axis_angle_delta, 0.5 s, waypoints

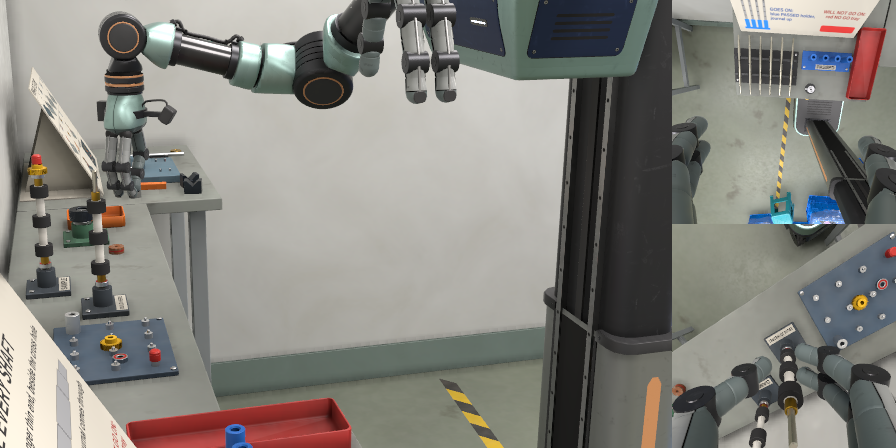R 476 -472 1066, 0 0 -100, 48 88 0, 20, tips 0 -19 146, 12 18 147, -12 18 147. L 313 326 1339, 0 0 -100, 0 -100 0, 126, tips 0 75 145, 12 -74 147, -12 -74 147. Base. Camera 574 1058 1436, -26 -92 -28, -96 27 0

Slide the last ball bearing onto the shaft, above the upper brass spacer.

right position: -0.5 0.4 0.0; rotation: 0.82 0.56 -0.11 0.4; gripper: 2.1; thumb: 0.0 0.0 0.0; index: 0.0 0.0 0.0; middle: 0.0 0.1 0.0
left position: 0.1 0.1 0.0; rotation: 0.67 0.69 -0.27 0.1
base: 0.0 0.0 0.0
